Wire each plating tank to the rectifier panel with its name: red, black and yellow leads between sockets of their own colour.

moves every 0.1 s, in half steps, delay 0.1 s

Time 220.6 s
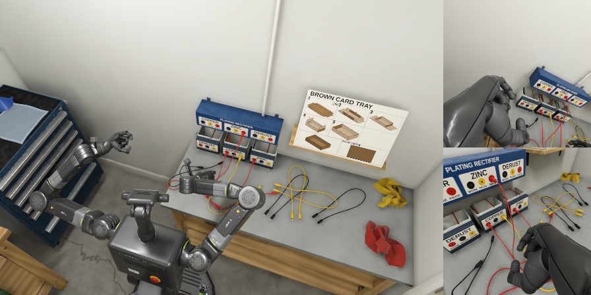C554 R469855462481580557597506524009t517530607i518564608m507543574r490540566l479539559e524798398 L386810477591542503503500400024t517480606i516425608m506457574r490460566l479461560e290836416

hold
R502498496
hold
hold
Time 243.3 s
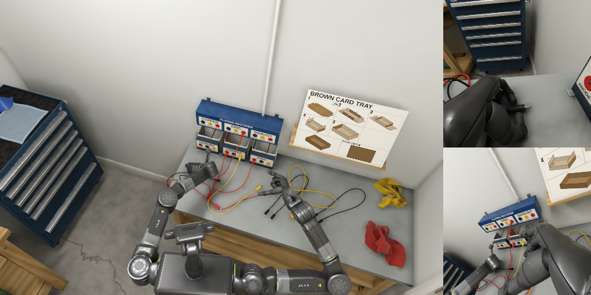C554 R539810423417542537541500591072t515488623i515606624m506544575r490540566l479539560e604837330 L452903505503585552600500494010t518470607i517434608m506457573r490460564l479462558e426848420

Lr500500505l500499504
L494502500
L494494500
L494484500
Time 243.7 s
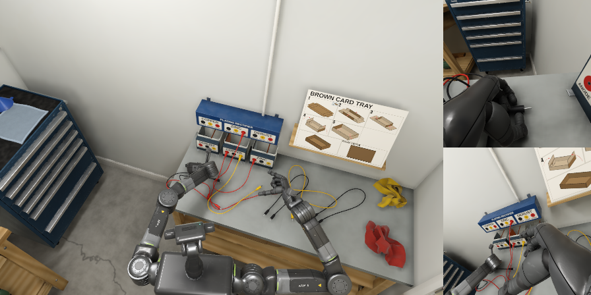C554 R539810423417542537541501591072t515488623i515606624m506544575r490540566l479539560e604837330 L452903505503585552600500494010t518471606i518435608m506457574r490460569l479461562e427848420

L496474498
L497464497503504500500
L498458491503508500500m500500499r500499498l500500499e467480505
L495454486503516500500r500499497l500500498
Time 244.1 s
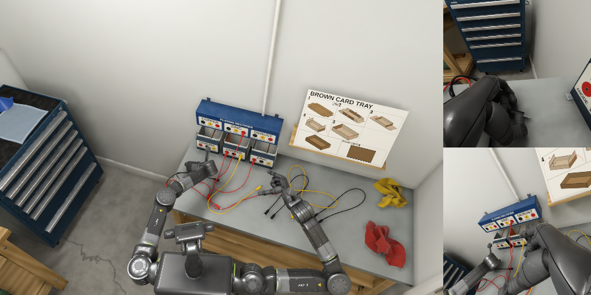C554 R539810424417542537541501591072t515488623i515606624m506544575r490540566l479539560e604837330 L451899505504585553600500494010t518471606i517435608m506457575r490460570l479461563e424845420

L494450478504526499500r500500498
L492446473506534497500r500500498l500500498
L491440465506540497500r500501499
L492438461506544497500
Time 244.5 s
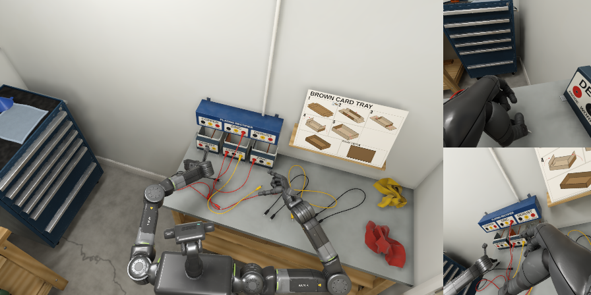C554 R539810423417542537541501591072t515488623i515606624m506544575r490540566l479539560e604837330 L451890502512583554598500478010t518471606i518435608m506457574r490459567l479460561e410838422

L494440460506544497500
L495450464504540499500
L496464474503530497500
L497478484501518499500
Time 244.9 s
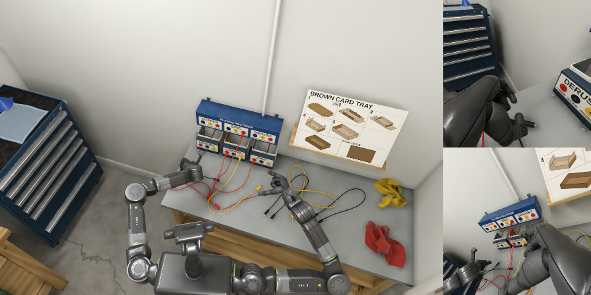C554 R539809423417542537541500591072t515488623i515606624m506544575r490540566l479539560e604837330 L451879495528581551588500452010t518471606i518435608m506457574r490460566l479460560e392831419

hold
hold
L499498499
hold
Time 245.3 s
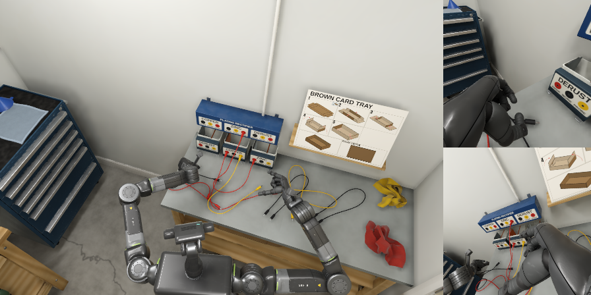C554 R539810423417542537541501591072t515488623i515606624m506544575r490540566l479539560e604837330 L451876493532581549583500445010t518471606i518435608m506457574r490460566l479460560e388829417

L497496497
L492490491501504499500
L485480484503506497500
L475466469506510495500
L466450456507514493500
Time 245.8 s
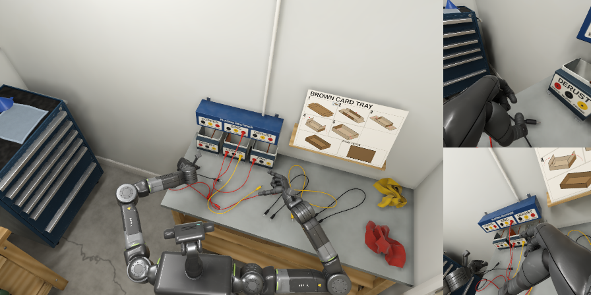C554 R539810423417542537541501591072t515488623i515606624m506544575r490540566l479539560e604837330 L449874491534580549582500443010t518471606i518435608m506457574r490460566l479461560e385828417

L452434441510520491500
L444422429513524488500
L439416423515526487500
L438412419515528487500
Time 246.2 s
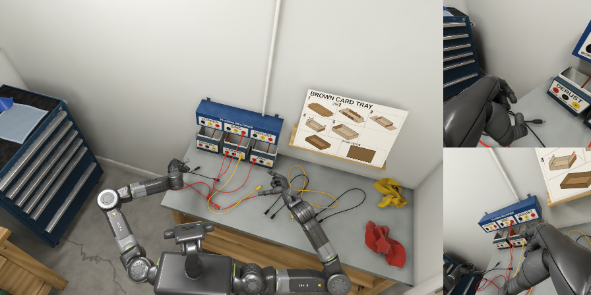C554 R539809423417542537541500591072t515488623i515606624m506544575r490540566l479539560e604837330 L441861479546573550574500432010t518471606i518435608m506457574r490460566l479461560e368825408

L438410419512528486500
L437410417512528486500
L438410419511528485500
L436412420509528484500
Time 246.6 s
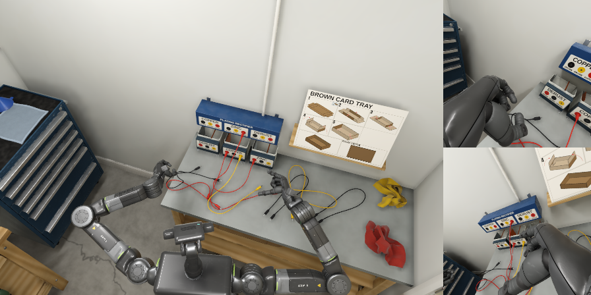C554 R539809423417542537541500591072t515488623i515606624m506544575r490540566l479539560e604837330 L429844464561564546560500420010t518471606i518435608m506457574r490460566l479461560e347825389

L436410420511528482500
L438410419511528482500
L441412422509528484500
L443416425507528483500
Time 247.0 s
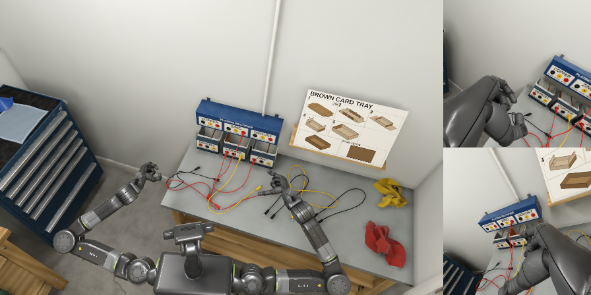C554 R539809423417542537541500591072t515488623i515606624m506544575r490540566l479539560e604837330 L418826448576553538544500410010t518471606i518435608m506457574r490460566l479461560e334830367

L450426435505524485500
L458438447504520486500
L470454460502516490500
L479468473502510493500
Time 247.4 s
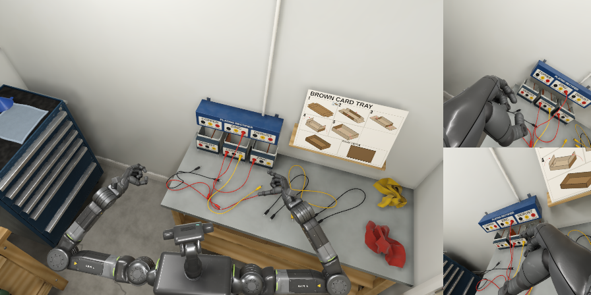C554 R539809423417542537541500591072t515488623i515606624m506544575r490540566l479539560e604837330 L408812435586544527530500405010t518471606i518435608m506457574r490460566l479461560e330836352

L491484487500506497500
hold
hold
hold
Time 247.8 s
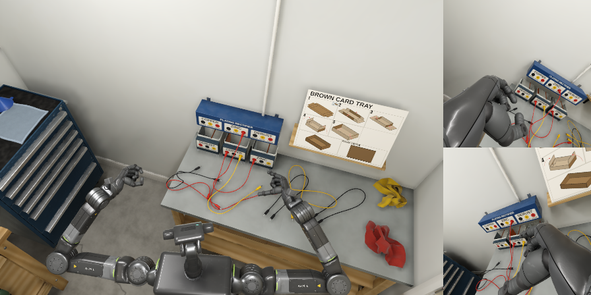C554 R539809423417542537541500591072t515488623i515606624m506544575r490540566l479539560e604837330 L407809432587542524527500404010t518471606i518435608m506457574r490460566l479461560e329837350

hold
hold
L501502501
L503502503
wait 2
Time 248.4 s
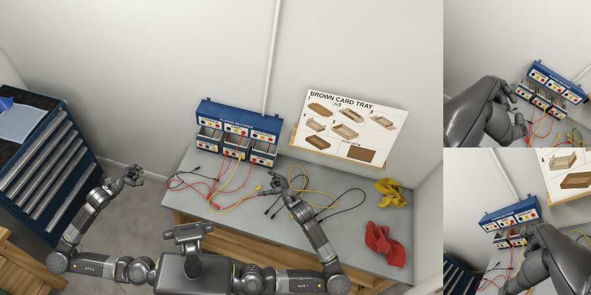C554 R539809423417542537541500591072t515488623i515606624m506544575r490540566l479539560e604837330 L407810432587542524527500404010t518471606i518435608m506457574r490460566l479461560e329837350

hold
B500501499
B502507497
B505516493
B509527488
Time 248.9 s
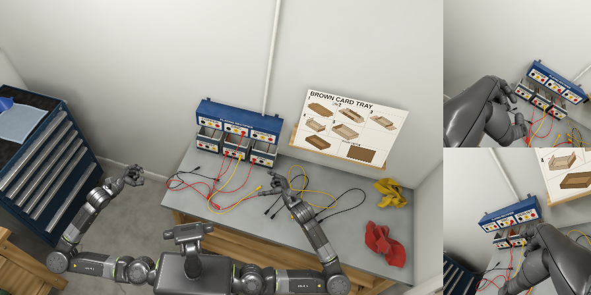C554 R539809423417542537541500591072t515488623i515606624m506544575r490540566l479539560e603837330 L407809433587542524526500404010t518471606i518435608m506457574r490460566l479461560e328837351

B513537484
B516546480
B518553477
B520559474
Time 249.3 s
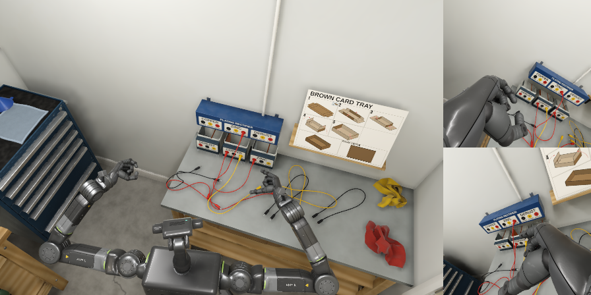C554 R529809426419542541545500589072t515488623i515606624m506544575r490540566l479539560e589836330 L398810441588542520522500403010t518471606i518435608m506457574r490460566l479461560e316837362

B521562473
B523565471
B523564471
B523564471
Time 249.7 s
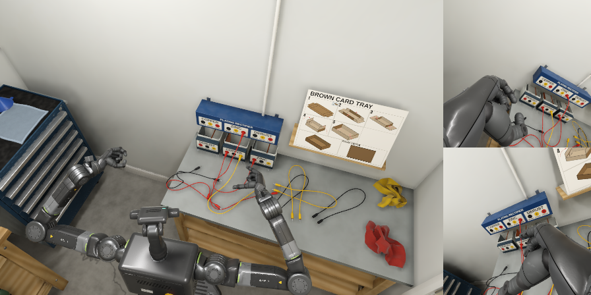C554 R511809431422542547552500585072t515488623i515606624m506544575r490540566l479539560e564837331 L382810457590542513514500401010t518471606i518435608m506457574r490460566l479461560e294837385

L500500503 B521561473
B519557476
B517550478
B514542481
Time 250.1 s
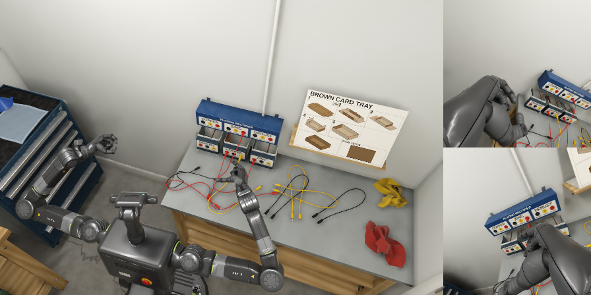C554 R494809439426542553559500581072t515488623i515606624m506544575r490540566l479539560e539837334 L367810476591542506506499400010t518471606i518435608m506457574r490460566l479461560e275837410

B511533485
B508524490
B505513494
hold
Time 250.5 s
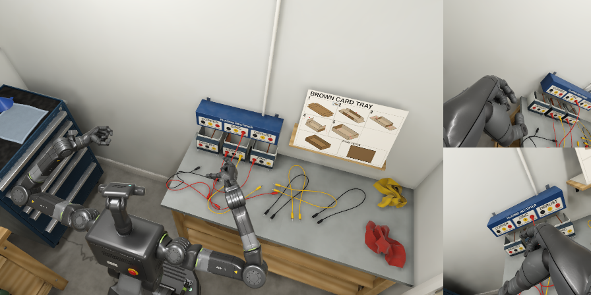C554 R485809444429542556562500578072t515488623i515606624m506544575r490540566l479539560e526837337 L360810486591542501502499400010t518471606i518435608m506457574r490460566l479461560e265837425

hold
hold
hold
hold
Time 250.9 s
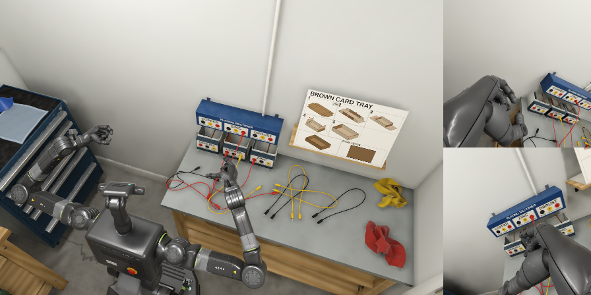C554 R486810444429542557563501578072t515488623i515606624m506544575r490540566l479539560e525837337 L361809486591542501501500400010t518471606i518435608m506457574r490460566l479461560e264837426

hold
hold
hold
R495508507499506499500t500506502i500498501
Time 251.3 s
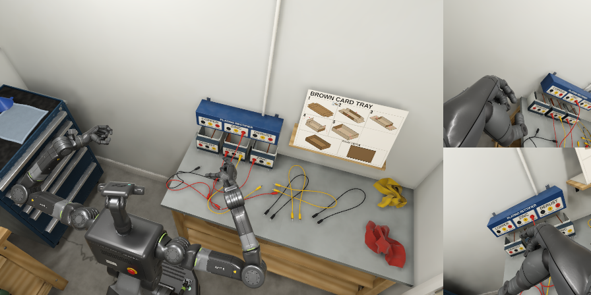C554 R485809444429542557563500578072t515488623i515606624m506544575r490540566l479539560e525837337 L360810487591542501501499400010t518471606i518435608m506457574r490460566l479461560e264837426

R491518516497514497500t500512502i499493502
R480534531493524493500t500515500i499489501
R472546544489534491500i500488501
R463560555488544489500t500507495i500488496
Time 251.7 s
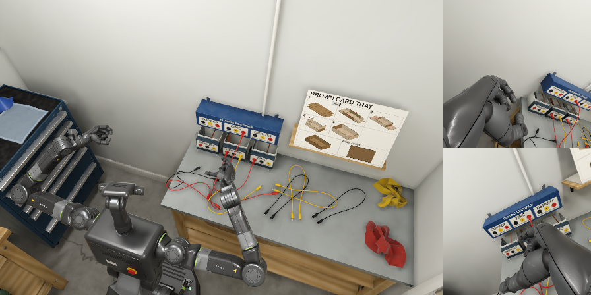C554 R484813447435545561569501572057t515499625i515599626m506544575r490540566l479539560e525835339 L360810487591542501501500400010t518471606i518435608m506457574r490460566l479461560e264837426

R458568561485552489500t500508490i500488489
R457572566485556489500t501511484i501487483
R457572568484558491500t501509486i501490486e473406661
R457572568483558493500t501511491i501491492e451408673
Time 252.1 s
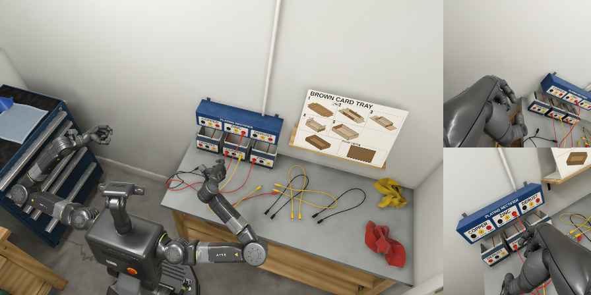C554 R477826459461556573588501547036t516511615i515581615m506544575r490540566l479539560e526823358 L360810487591542501502500400010t518471606i518435608m506457574r490460566l479461560e264837426

R457570568483558493500t501511497i501490498
R455572567482556498500t501511499i501489500
R455574567480556499500t500503500i500498500e390458665
R455574567479556500500t500507497i501493496m500500497r500501498l500500498e373456643
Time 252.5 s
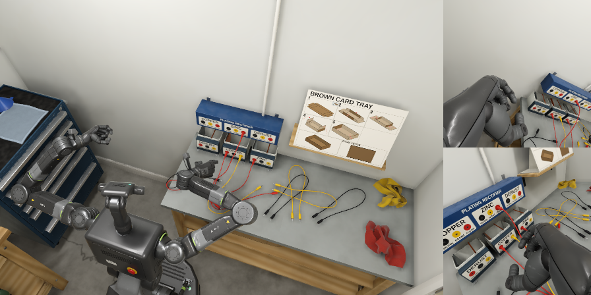C554 R470841473492565575599500510017t517524607i517569608m506544575r490540566l479539560e514809392 L360810487591542501502500400010t518471606i518435608m506457574r490460566l479461560e264837426

R455574567480556502500t500497500i500497500m500499500r500501500l500499500e359458624
R455574564481556503500t501500500l500500501e350470608
R457572566483556505500t501500501m500500502r500500501l500500501e356504600
R458572567483556508500t500503500e369542593
